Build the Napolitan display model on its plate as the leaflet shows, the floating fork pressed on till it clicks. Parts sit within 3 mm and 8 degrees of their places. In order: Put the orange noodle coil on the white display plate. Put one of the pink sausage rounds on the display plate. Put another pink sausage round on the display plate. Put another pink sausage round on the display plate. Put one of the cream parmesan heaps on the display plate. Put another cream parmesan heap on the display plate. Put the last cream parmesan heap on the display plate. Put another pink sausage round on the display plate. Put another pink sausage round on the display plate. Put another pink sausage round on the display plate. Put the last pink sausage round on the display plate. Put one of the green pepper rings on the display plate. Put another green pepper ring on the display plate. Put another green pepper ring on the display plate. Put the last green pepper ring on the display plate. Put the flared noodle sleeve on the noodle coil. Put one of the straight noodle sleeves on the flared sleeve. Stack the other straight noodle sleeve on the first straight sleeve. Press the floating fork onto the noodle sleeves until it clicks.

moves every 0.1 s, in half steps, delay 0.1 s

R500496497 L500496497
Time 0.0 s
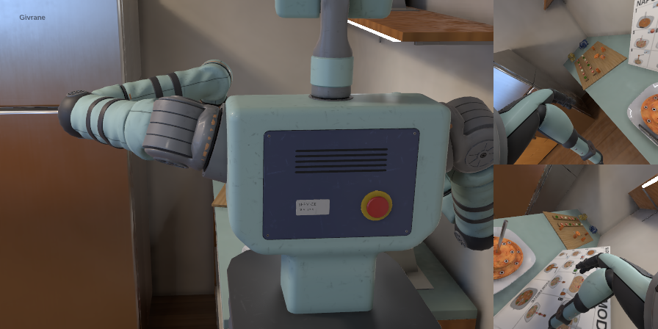C519 R573620591500600500492500600081t513490603i518589604m503590605e615626533 L481604598500600500508500400081t513510603i518411604m503410605e417570540

B499503498
B498511494
B496522488
B494533481
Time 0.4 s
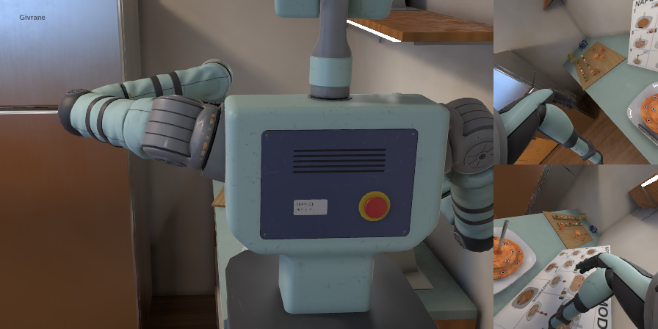C519 R572620590499600500493500600081t513490603i518589604m503590605e613626532 L481603598499600500507500400081t513510603i518411604m503410605e415570540

B492543476
R488494495 B490551472
B489557469
L501498499 B489561466
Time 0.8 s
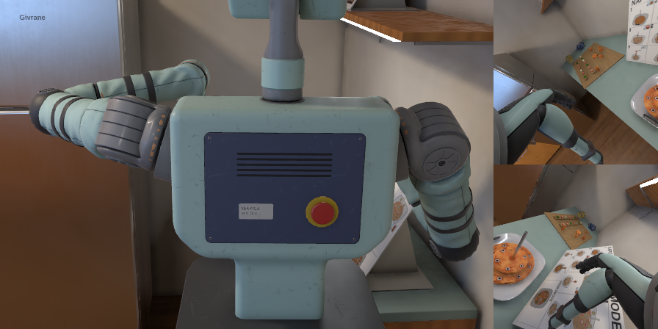C519 R557620579500600500502500600081t513490603i518589604m503590605e593626517 L466603596500600500498500400081t513510603i518411604m503410605e397570544

B489563465
B489563465
B489561465
B490557468
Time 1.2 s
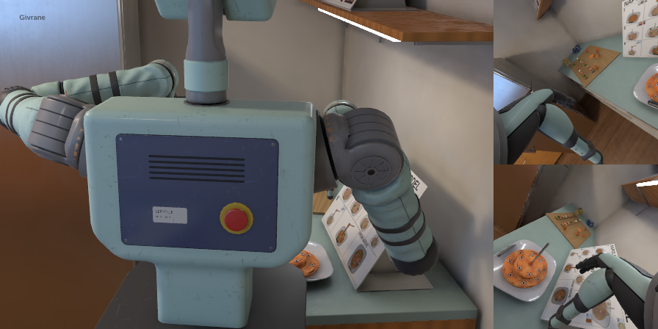C519 R540620569500600500513500599081t513490603i518589604m503590605e569626504 L452604596500600500487500401081t513510603i518411604m503410605e377570552

B491551472
B492544476
B494534481
B495523487
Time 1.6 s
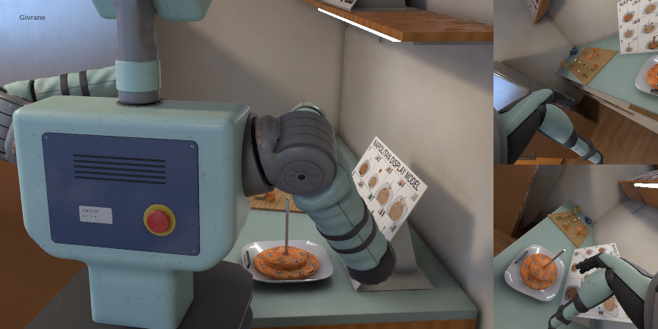C519 R526619564501600500521500598081t513490603i518589604m503590605e552626496 L440604597501600500479500402081t513510603i518411604m503410605e364570559

B497512493
B499505497
B500503496
B500506491
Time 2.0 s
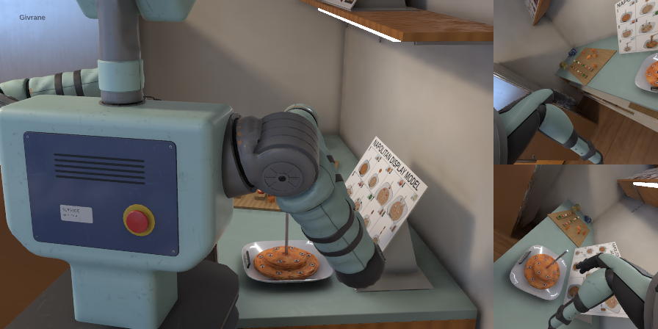C519 R525620563500600500522500597081t513490603i518589604m503590605e548626494 L440603597500600500478500403081t513510603i518411604m503410605e362570561

B500511485
B499515480
B499519476
B499523472
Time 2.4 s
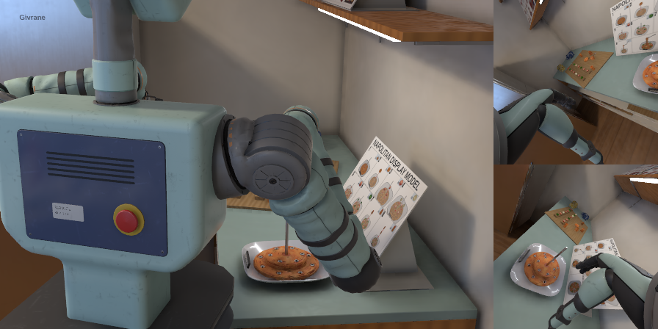C519 R524620559500600500528500596081t513490603i518589604m503590605e543626490 L441604599500600500472500404081t513510603i518411604m503410605e360570567

B499526466
B499529461
B499533458
B499537453
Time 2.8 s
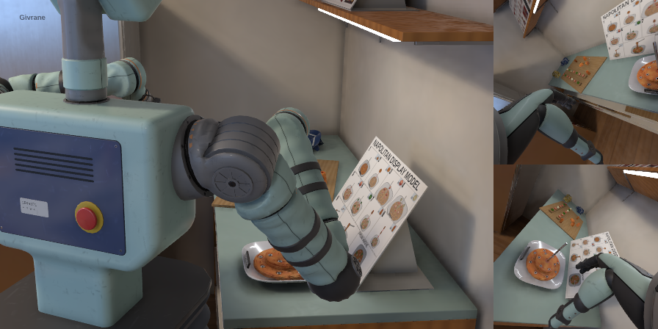C519 R522620554500600500538500593081t513490603i518589604m503590605e535626484 L443603602500600500462500407081t513510603i518411604m503410605e360570576

B500540449
B500543445
B499545441
B499548438
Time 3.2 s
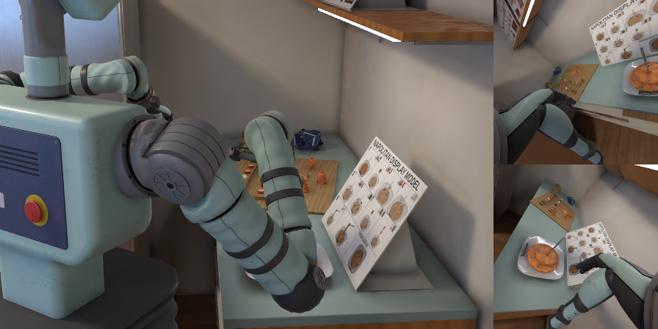C519 R517620546500600500552500585081t513490603i518589604m503590605e519626475 L447603606500600500448500415081t513510603i518411604m503410605e360570594

B500551435
B500553432
B500555429
B500558426
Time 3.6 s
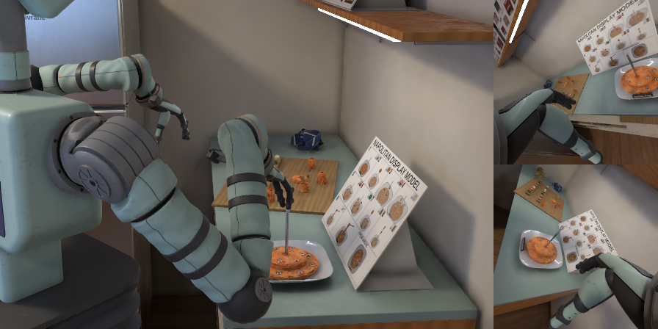C519 R508620537500600500569500573081t513490603i518589604m503590605e497626467 L452603610500600500431500427081t513510603i518411604m503410605e365570615

B500560424
B500560422
B501562420
B501563419
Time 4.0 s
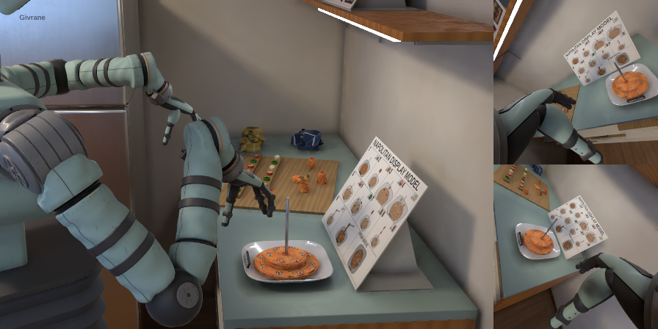C519 R496619529500600500584500554081t513490603i518589604m503590605e469626464 L459603613500600500416500446081t513510603i518411604m503410605e376570639

B501564418
B501565417
B500565416
B500565415
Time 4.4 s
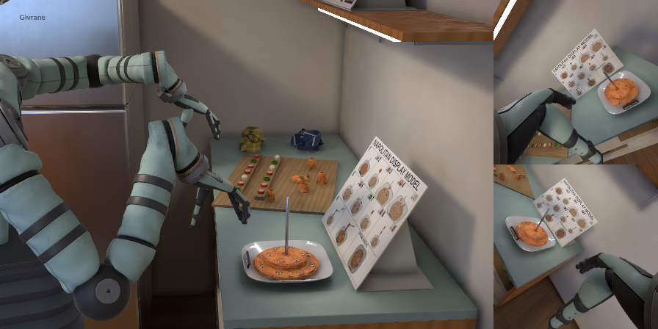C519 R482620524500600500595500531081t513490603i518589604m503590605e439626468 L468604615500600500405500469081t513510603i518411604m503410605e394570661

B501566415
B501566416
B501565417
B501564417
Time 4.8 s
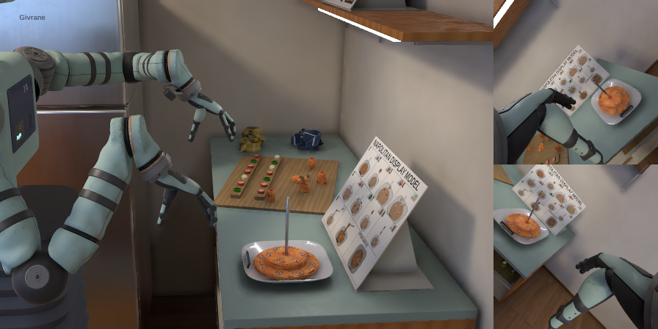C519 R466620523500600500600500505081t513490603i518589604m503590605e411626480 L476603615500600500400500495081t513510603i518411604m503410605e417570678

B501563418
B500562420
B500561422
B500559424
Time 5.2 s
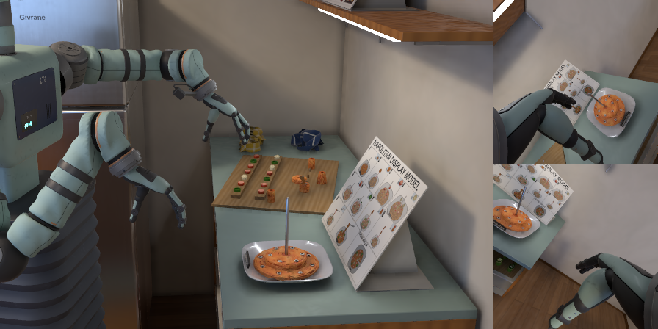C519 R450620526500600500597500477081t513490603i518589604m503590605e382626504 L486604611500600500403500523081t513510603i518411604m503410605e450570690

B500557426
B500556429
B500554432
B500551434
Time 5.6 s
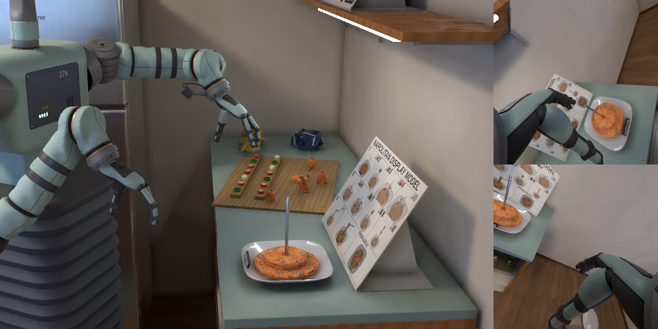C519 R440620531500600500591500458081t513490603i518589604m503590605e370626520 L491604608500600500409500542081t513510603i518411604m503410605e468570692

B500548438
B500546441
B500543445
B499540449
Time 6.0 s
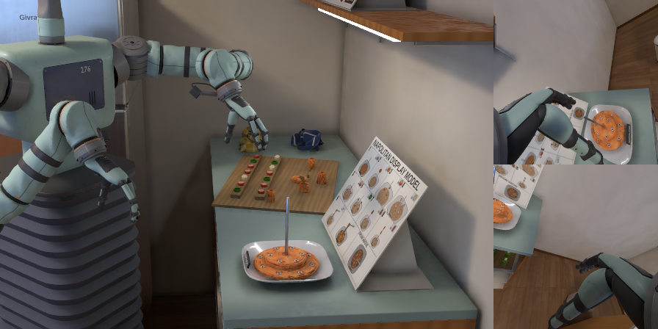C519 R431620538500600500581500442081t513490603i518589604m503590605e360626540 L496604603500600500419500558081t513510603i518411604m503410605e490570690

B499536453
B499533457
B499530461
B499527466
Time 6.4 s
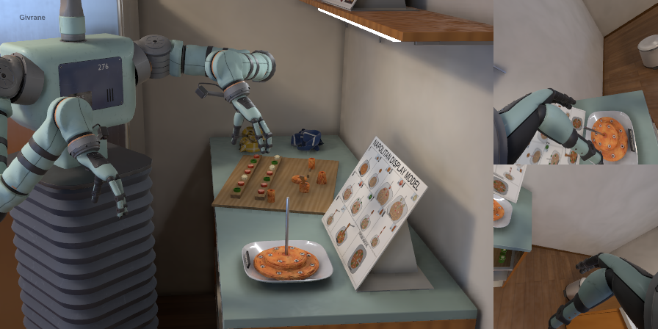C519 R425620544500600500572500431081t513490603i518589604m503590605e355626557 L499604599500600500428500569081t513510603i518411604m503410605e506570686

B499523471
B500519476
B500515480
B499511485
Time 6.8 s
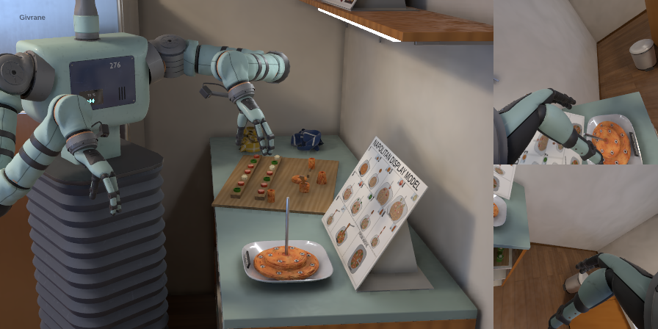C519 R422620548500600500565500424081t513490603i518589604m503590605e353626570 L501604597500600500434500576081t513510603i518411604m503410605e517570681

B499507490
B500504495
hold
hold
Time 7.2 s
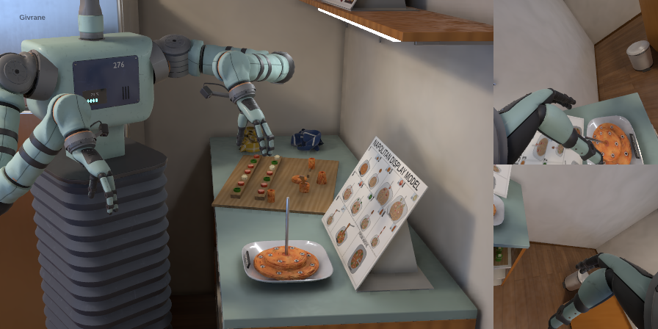C519 R421620549500600500564500423081t513490603i518589604m503590605e353626572 L501603596500600500436500577081t513510603i518411604m503410605e519570680

hold
R499502501e478482471 L499502501e501494499
R500512503e439446425 L499514501e504486501
R499520501e425414401 L497522500e506490500
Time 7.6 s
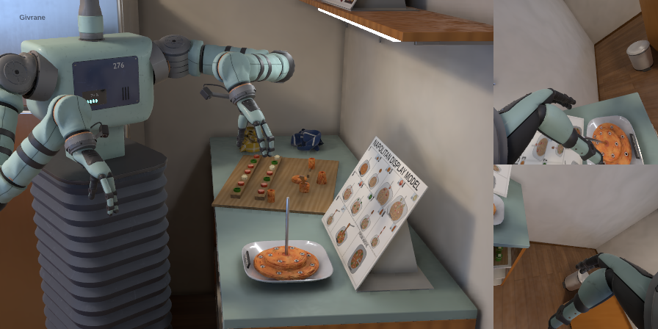C519 R422621549500600500564500423081t513490603i518589604m503590605e351625569 L501605596500600500436500577081t513510603i518411604m503410605e519569680

R497518500e435392408 L497516500e503490500
R496504502e455396434 L497502503e501486501
R496494502e479438470
hold
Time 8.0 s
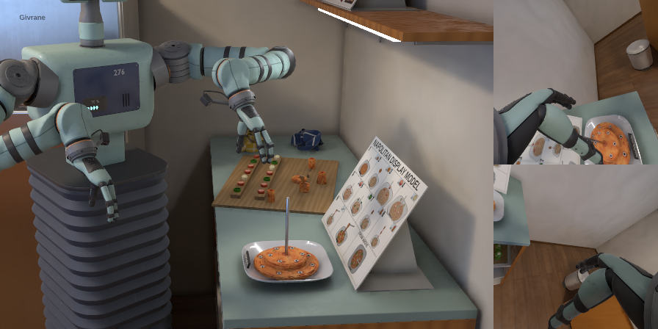C519 R421624548500600499564500423081t513490603i518589604m503590605e337602550 L501608595500600500436500577081t513510603i518411604m503410605e520566681

hold
hold
Le500512497
L499498499e498544493
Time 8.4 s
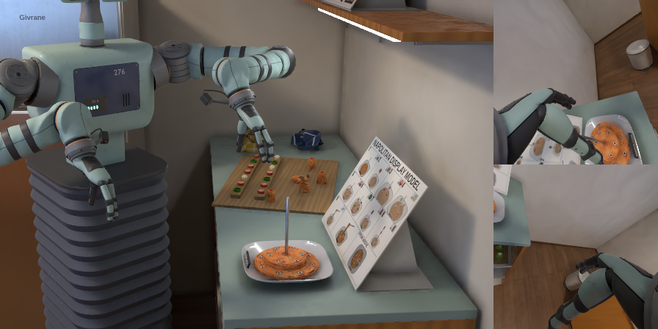C519 R421624549500600500564500423081t513490603i518589604m503590605e336602550 L501608596500600500436500577081t513510603i518411604m503410605e520566681

Le495574490
Le490586488
Le482592484
Le474594478
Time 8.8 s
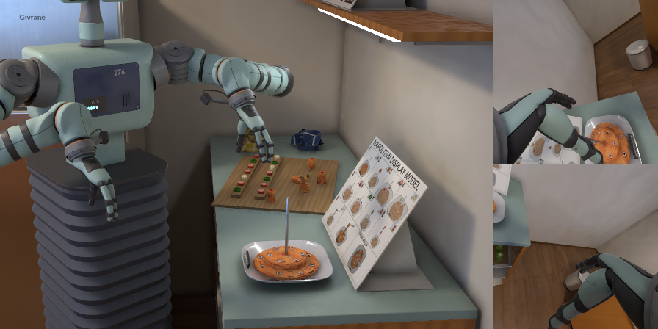C519 R421624548500600500564500423081t513490603i518589604m503590605e336602550 L501607595499600500436500577081t513510603i518411604m503410605e519580679

Le466594472
Le466574475
hold
hold
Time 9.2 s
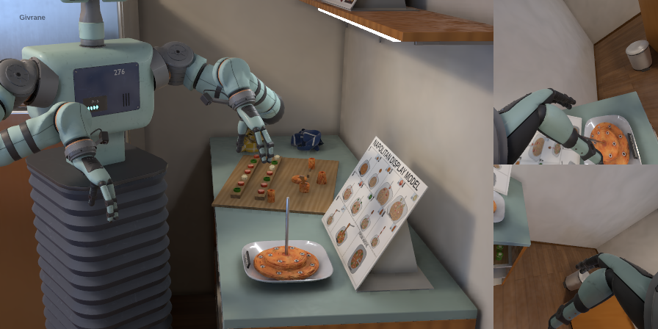C519 R421624548500600500564500423081t513490603i518589604m503590605e336602550 L501608595499600500436500577081t513510603i518411604m503410605e512598674

hold
hold
L507504522m500501500
L516512545501502499500t500498501i500502501m500502500e503518547
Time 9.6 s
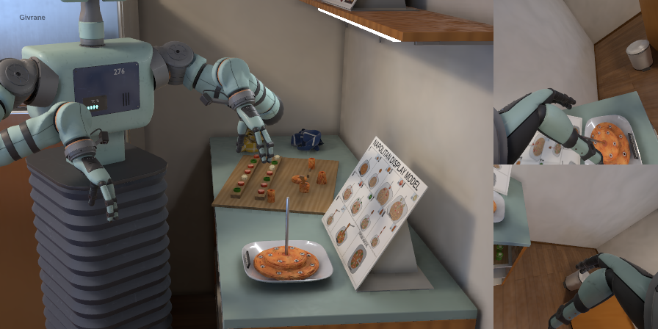C519 R421624548500600500564500423081t513490603i518589604m503590605e336602550 L501608597500600500436500577081t513510603i518411604m503411605e512599676

L526520570t500494501i500504501e502526572
L533528588501502499500t500498501i500502501m500502500e498528596
L537532596501502499500t500494502i500503501m500503500e490528608
L538532597503502497500t500488503i500506502m500505501e481524610
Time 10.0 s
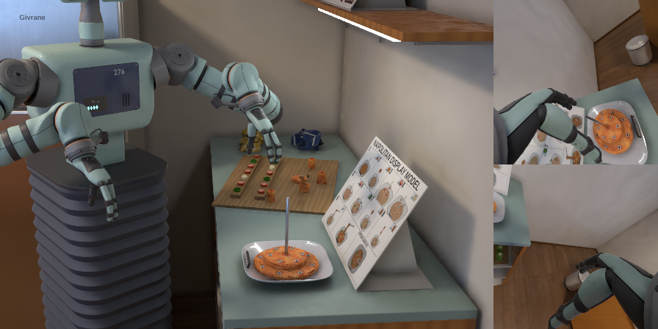C519 R421624549500600500564500423081t513490603i518589604m503590605e336602550 L507614612501600500437500578081t513507604i518414605m503413605e512604690

L539532596503502497500t500499500i500502500m500501500e472522610
L538532595504502498500t500494501i500506501m500503500e463518608
L537532596504502498500t500505499i500497499m500501500e455518602
L535532595503504497500t499500500i500496499e446518597
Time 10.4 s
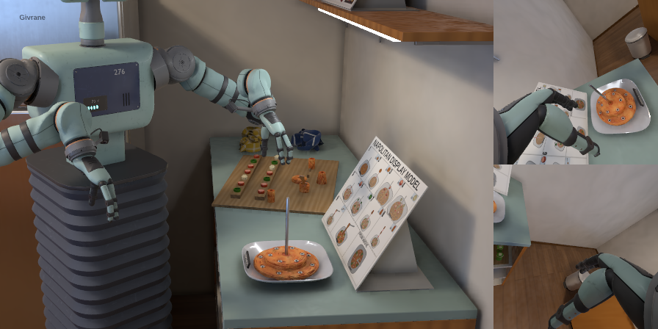C519 R421624549500600500564500423081t513490603i518589604m503590605e336602550 L517622636502600502439500579069t513501606i518422607m503416605e503610721

L535532595t500487501i500503500m500505500e439518588
L537532596503502497500t500500499i500498499m500502500e434518578
L534534596504504496500i500498499e429518568
L531534596504504496500t500507498i500494498m500501500e427516558
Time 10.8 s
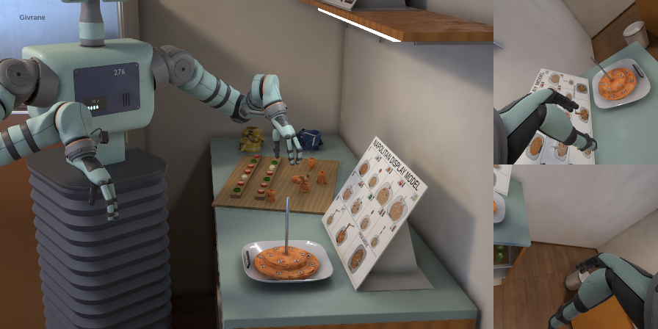C519 R421624549500600500564500423081t513490603i518589604m503590605e336602550 L525629654504600503441500581062t513496606i517423608m504419606e492613735

L528532596505506494500t500503499i500495498m500501500e429514551
L527534598505508494500i500496498e431512543
L525536597505508494500t500499500i500496498m500501500e432512535
L522534597505508491500t500493501i500496499m500502500e435508530
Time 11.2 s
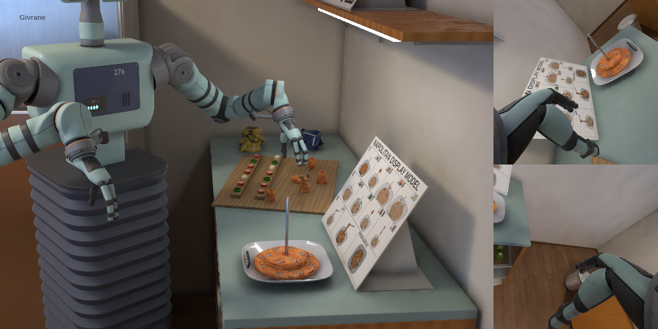C519 R421624549500600500564500423081t513490603i518589604m503590605e337602550 L532637676508600505446500584068t513501605i517421607m504420606e476617747

L518534598507510490500t500499500i500494498m500501500e439508525
L515534598507512490500i501497499e444506519
L513534599507512490500i501497499e448506515
L511534600508514488500e452504510
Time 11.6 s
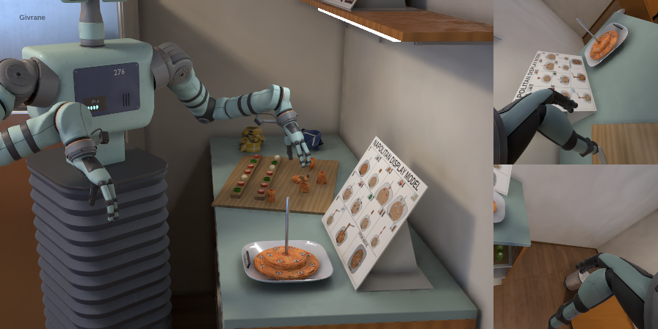C519 R421624549500600500564500423081t513490603i518589604m503590605e337602550 L537646701517598508454501589066t513500605i518420607m504421606e459618754

L511536600508516486500e459504506
L510534599508516486500e465506503
L507536599508516486500t500498500i500494498m500501499
L507536599507516487500t501487500i500501500m500504499
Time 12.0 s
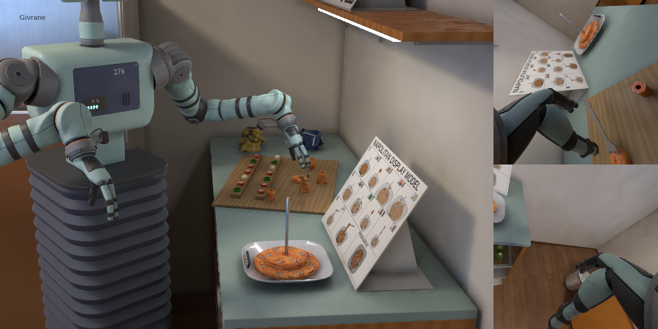C519 R421624549500600500564500423081t513490603i518589604m503590605e337602550 L539653720527596510464501593067t512500605i518421607m504421606e453619755

L508536600505516486500t501500500i500497498m500500499
L507536599506516484500t500503500m500499501
L507536593506516484500i500495498m500498501
L508538586505514486500i500496498
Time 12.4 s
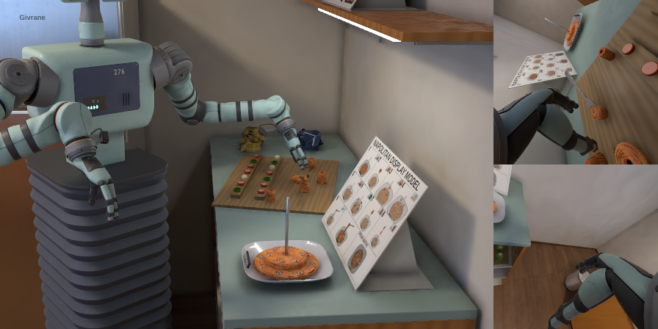C519 R421624549500600500564500423081t513490603i518589604m503590605e337602550 L542662743539592508476501597064t513498605i518421607m504422605e450620755

L506536571504510490500i500496498
L504532552504508493500i500496498
L503526532504506496500t500489501i500499500m500504500
L502518515t501475499i500509501m500509499
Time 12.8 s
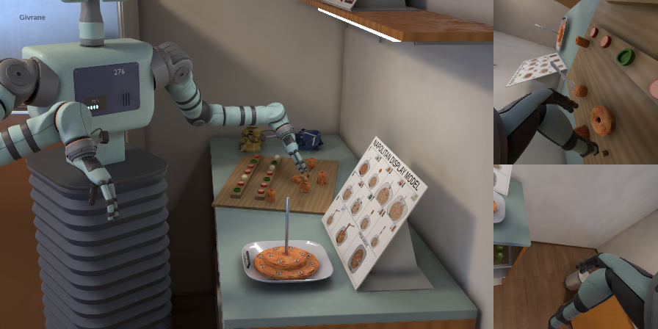C519 R421624549500600500564500423081t513490603i518589604m503590605e337602550 L544671758546588506485501599065t513499605i517421607m504422606e456621753

L500508503t502463494i499518501m500513498
L499500499501500499500t500509499i500492498m500496500
Li500490497
Li501488497
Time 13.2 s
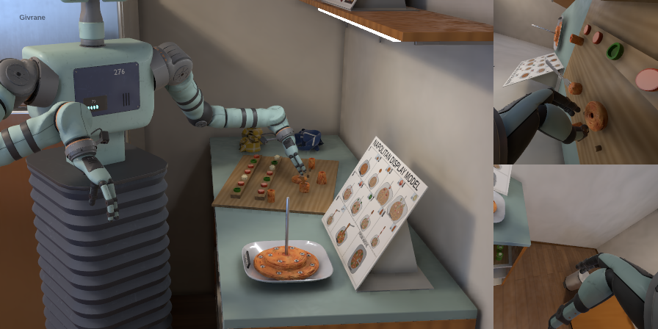C519 R421624549500600500564500423081t513490603i518589604m503590605e337602550 L544673758547588507485500599041t513481605i517426608m504428605e457621752

hold
Lt500501500m500500499
L499494499t500501500i500501500m500500499
L499492501m499500500
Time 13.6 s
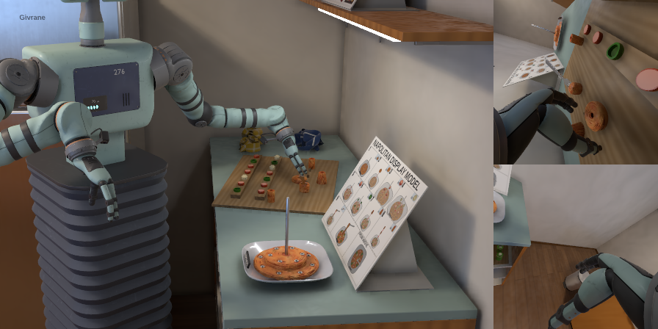C519 R421624549500600500564500423081t513490603i518589604m503590605e337602550 L544672758547588507485500599065t513499605i518420605m504422605e457621752

L499494501m500499501
Li500501500
hold
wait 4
L495508493
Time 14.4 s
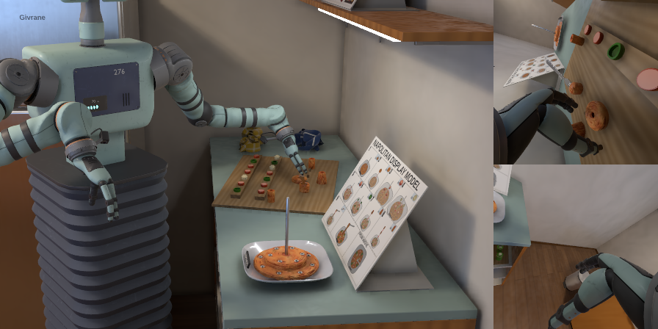C519 R421624549500600500564500423081t513490603i518589604m503590605e337602550 L544672758547588507485500599066t513500605i518421605m503421606e457621752

L492520488i500501500m500501500
L492524488t500497500i500502500
L493524490t500499500i500501500
L497520494t500498500i500502500
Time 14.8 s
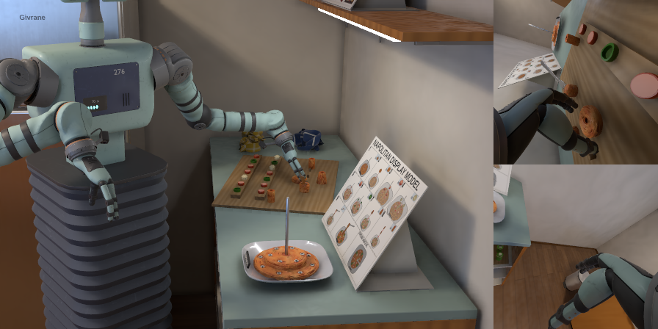C519 R421624549500600500564500423081t513490603i518589604m503590605e337602550 L543678756547588507485500599063t513498605i518423605m503422606e456624750

L499514499t500493500i500505500m500503499
Lt500499500i500501500m500500499
L499498499t500502500i500499500m500501500
Lt500500499i500502500m500503500
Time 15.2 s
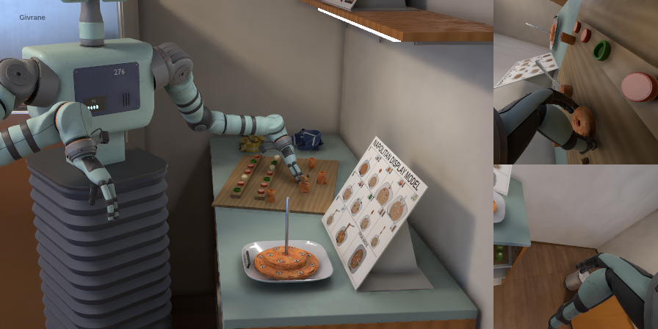C519 R421624549500600500564500423081t513490603i518589604m503590605e337602550 L543680756547588507485500599059t513496605i518425605m504423605e457625749

Lt500497500i500504500m500505501
Lt500497500m500505500
Lt500495500i500504500m500505500
Li500504500m500505500
Li500504500m500505500
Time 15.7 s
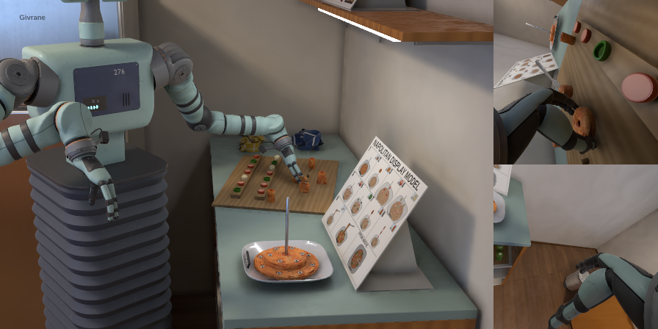C519 R421624549500600500564500423081t513490603i518589604m503590605e337602550 L542680756547588507485500599052t513494605i518429605m504428605e456625749

Lt500501500i500499500m500502500
Lt500495500i500502500
Lt500489499i500505499m500502499
Lt500484499i500509499m500504499
Lt500486499
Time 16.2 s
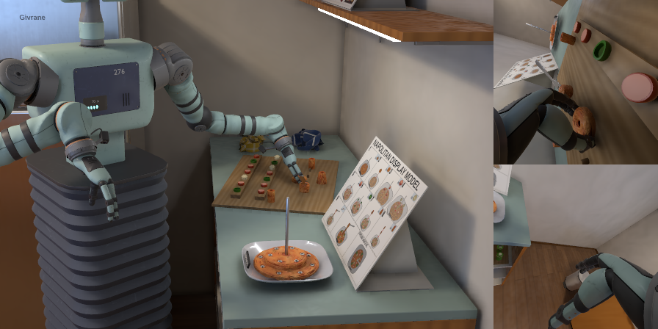C519 R421624549500600500564500423081t513490603i518589604m503590605e337602550 L542680756547588507485500599048t513491604i518431605m503430605e456625749

L497486500t501485498i500510499m500506499
L497476500
L499470499
L499464499e495496506
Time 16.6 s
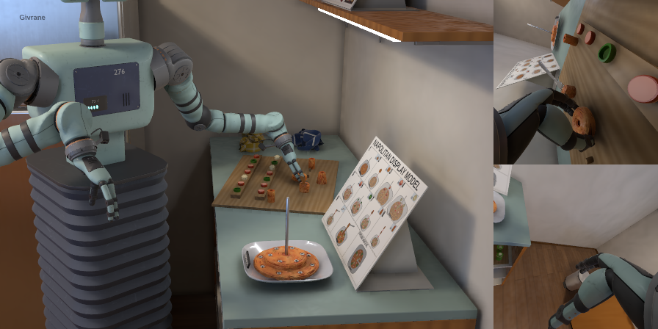C519 R421624549500600500564500423081t513490603i518589604m503590605e337602550 L542677756547588507485500599047t513490604i518431605m503431605e456624750

L497450489500502500500
L495434473
L491430448500504500500
L487434426499508501500
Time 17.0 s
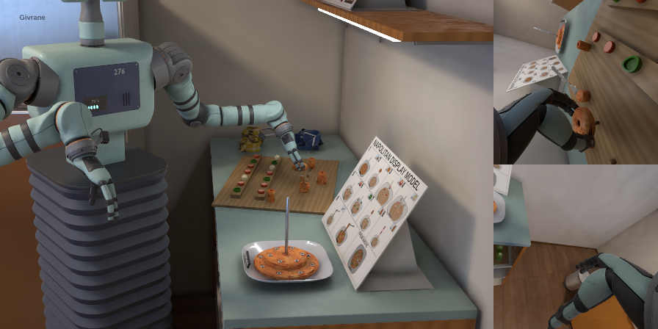C519 R421624549500600500564500423081t513490603i518589604m503590605e337602550 L542665752547588507486499599047t513491604i518431605m503431605e452622753

L485446413499510501500
L485456404499510499500
L486464400499510499500
L486468397497510500500
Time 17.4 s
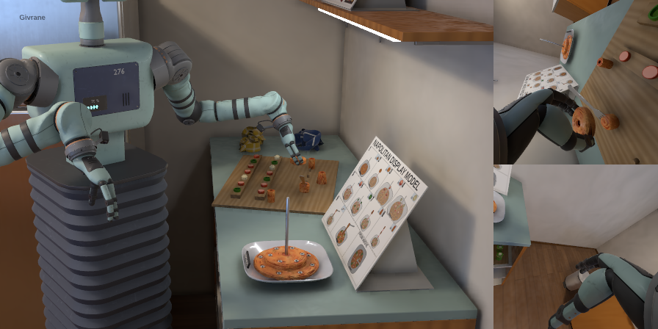C519 R421624549500600500564500423081t513490603i518589604m503590605e337602550 L539655732547588504492499600047t513491604i518431605m503431605e447620755

L484470399497510500500e508510491
L484470399497510500500e516512488
L483472397499510501500e524508489
L483472397499510501500e529506489
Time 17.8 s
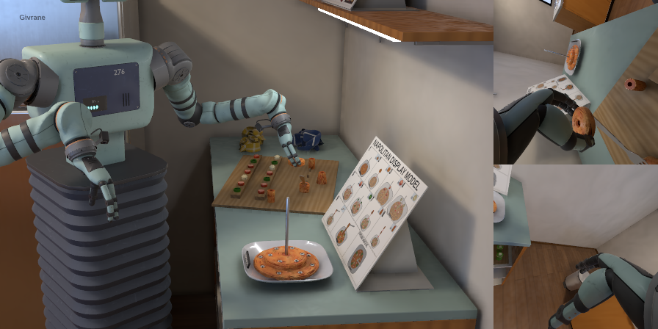C519 R421624549500600500564500423081t513490603i518589604m503590605e337602550 L535649709547588501499499600047t513491604i518431605m503431605e449622754

L484470399499510499500e536506487
L484470399499512499500e543506483
L483470400497512500500e550506478
L483470400499510501500e557506474
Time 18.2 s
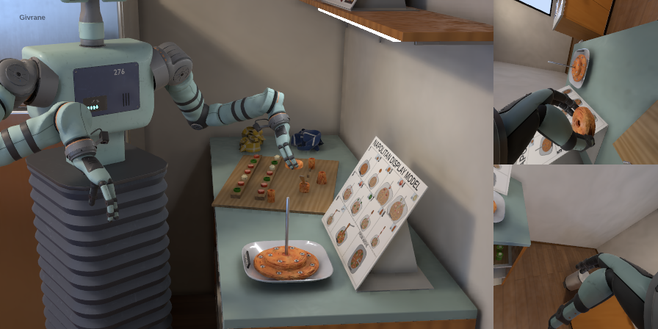C519 R421624549500600500564500423081t513490603i518589604m503590605e337602550 L532643686547588497507499600047t513491604i518431605m503431605e457623750

L484470399500510500500e562506468
L486470400499510499500e566504460
L485470402497510500500e567504453
L483470400499510501500e569502446
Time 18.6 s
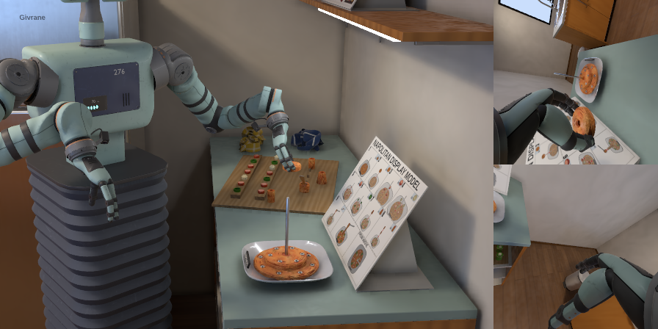C519 R421624549500600500564500423081t513490603i518589604m503590605e337602550 L528637664547588494514499599047t513491604i518431605m503431605e471624743

L483470400500510500500e568498438
L483470400499510499500e566498431
L485472402497510500500e562498424
L486474400499510501500e556498416
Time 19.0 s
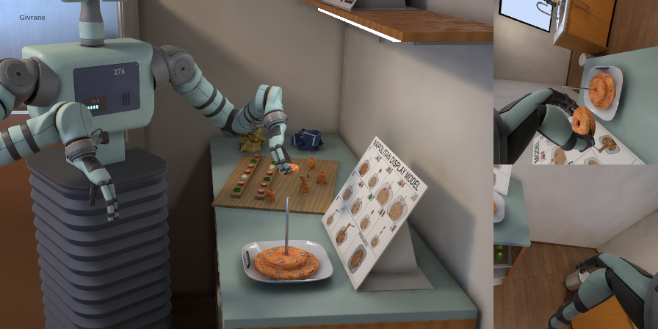C519 R421624549500600500564500423081t513490603i518589604m503590605e337602550 L525631641546588491521499598047t513491604i518431605m503431605e486624729

L489478397499510501500e547498407
L489484397497510500500e536500405
L492490400499510499500e526500407
L493496407499510499500e516500412
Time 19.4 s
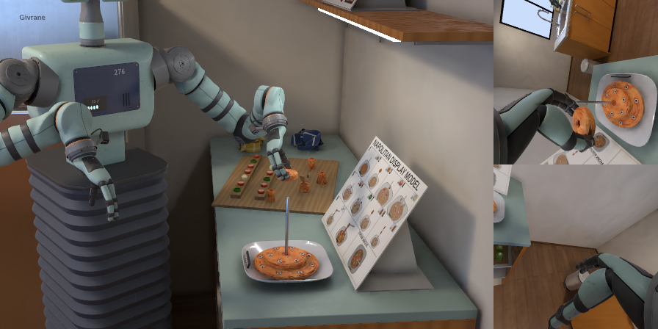C519 R421624549500600500564500423081t513490603i518589604m503590605e337602550 L522628618545588487528500596047t513491604i518431605m503431605e497623710

L497502421499508499500e508500426
L500506438500508500500e502502442
L501504457t502486498i498510499
L499502475497502500500
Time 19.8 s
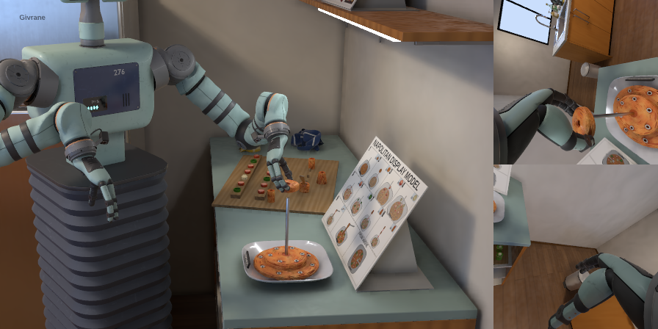C519 R421624548500600500564500423081t513490603i518589604m503590605e337602550 L522629602544588485534499594047t513491604i518431605m503431605e499623693

L498500490497502500500
hold
hold
L499498501
hold
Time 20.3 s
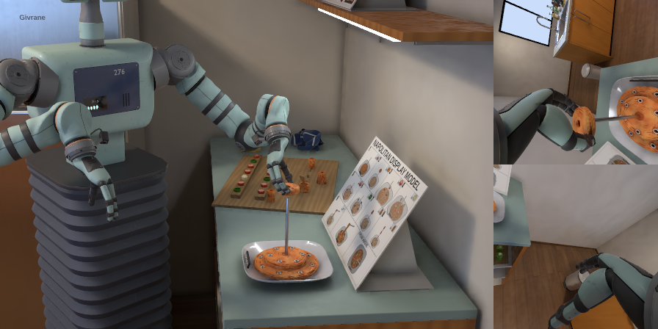C519 R421624549500600500564500423081t513490603i518589604m503590605e336602550 L522629599544588484534500594047t514491604i517431605m503431605e499623690

hold
Lt499486498i500510499
L499498504
hold
hold
